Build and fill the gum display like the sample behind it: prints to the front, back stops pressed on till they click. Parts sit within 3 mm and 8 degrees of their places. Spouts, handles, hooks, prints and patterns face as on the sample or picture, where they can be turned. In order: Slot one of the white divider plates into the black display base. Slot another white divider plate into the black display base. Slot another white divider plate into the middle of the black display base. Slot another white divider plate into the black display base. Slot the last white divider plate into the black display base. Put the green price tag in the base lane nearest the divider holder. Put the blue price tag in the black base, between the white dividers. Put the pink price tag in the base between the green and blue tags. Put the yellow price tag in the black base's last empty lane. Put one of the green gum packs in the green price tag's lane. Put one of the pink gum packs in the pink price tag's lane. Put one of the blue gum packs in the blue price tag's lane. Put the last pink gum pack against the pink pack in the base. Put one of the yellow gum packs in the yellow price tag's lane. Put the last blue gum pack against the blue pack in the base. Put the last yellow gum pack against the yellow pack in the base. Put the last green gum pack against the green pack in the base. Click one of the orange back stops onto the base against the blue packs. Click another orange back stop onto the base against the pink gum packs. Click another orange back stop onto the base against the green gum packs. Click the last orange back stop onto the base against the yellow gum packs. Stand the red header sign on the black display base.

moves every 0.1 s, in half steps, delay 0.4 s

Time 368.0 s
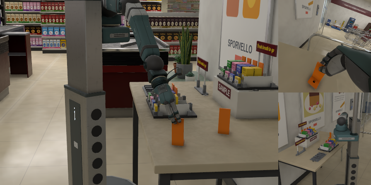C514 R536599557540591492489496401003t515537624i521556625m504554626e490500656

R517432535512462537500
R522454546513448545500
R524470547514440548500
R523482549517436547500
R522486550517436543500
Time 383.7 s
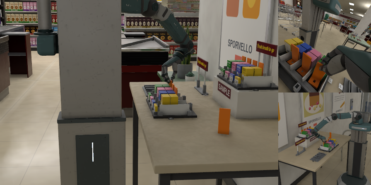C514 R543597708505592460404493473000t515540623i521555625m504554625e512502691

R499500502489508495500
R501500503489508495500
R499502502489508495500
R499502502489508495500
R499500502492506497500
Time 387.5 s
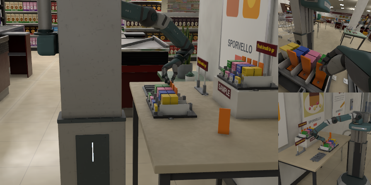C514 R543598708504584446401496486000t515540623i521554625m505554625e511514691

hold
R498500499t504530485i498481490m500489494
Rt501505498i500497499m500498499
Rt500498500i500502500m500501500
Rt500496500i500503500m500503500
R497500501t500493500i500506500m500507500
Rt501493501i499507500m499507500
Rt500495501i499504500
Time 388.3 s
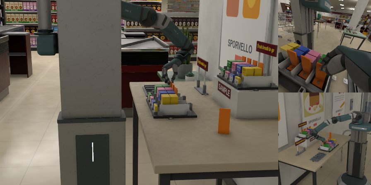C514 R543598708504584447401496487001t515539623i522556625m505555625e511514691

Rm499502500
R500490500
R500470500
R501452498500504493500
R512446493505516474500
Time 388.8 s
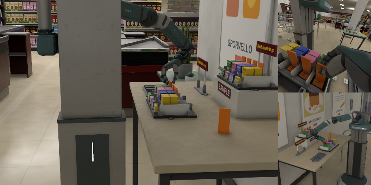C514 R543598708504584446401496487016t515531624i521563625m505563625e511514691

R522454488511528455500
R528472483516536443500
R530490479520542441500
R533498479522546442500
R535502480525548445500
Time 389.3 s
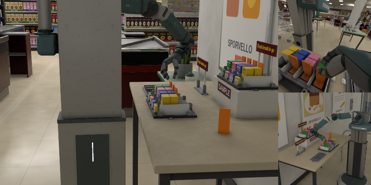C514 R546588707513585448401514498017t515531624i521563625m504563625e512491690

R535504480527550446500
R533506479530550448500
R533506479532548452500
R532504481530544458500
R523502487525532469500
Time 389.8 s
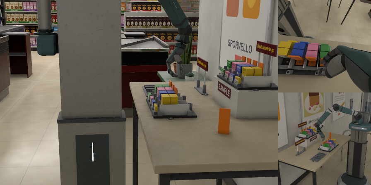C514 R555587703536581455429556543017t515531624i521563625m504563625e510465680

R514500493516520479500
R507500497508510491500
hold
hold
hold
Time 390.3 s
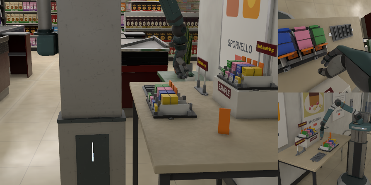C514 R562588699547578459468559574017t515531624i521563625m504563625e508456673

B500500498
B500500490
B500500478
R501500498 B500500464
B500500452
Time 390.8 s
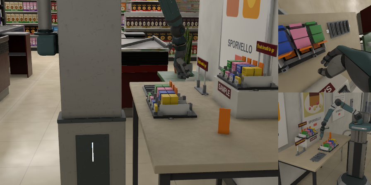C514 R563588698548578459471558576017t515531624i521563625m504563625e508455673

R501500498 B500500441
R501500498 B500500433
B500500427
B500500424
B500500423
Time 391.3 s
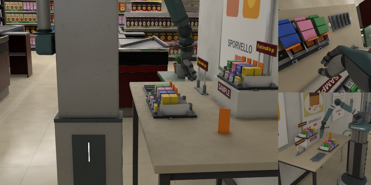C514 R574588678540578452484558580017t515531624i521563625m504563625e515456664

B500500424
B500500427
B500500434
B500500441
B500500452
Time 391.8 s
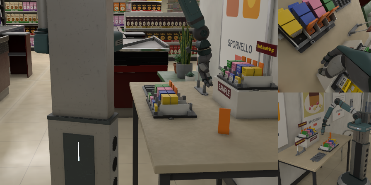C514 R585588645527578443505558581017t515531624i521563625m504563625e525456644

B500500464
R499500502 B500500476
hold
R501500503 B497500501
B490500510
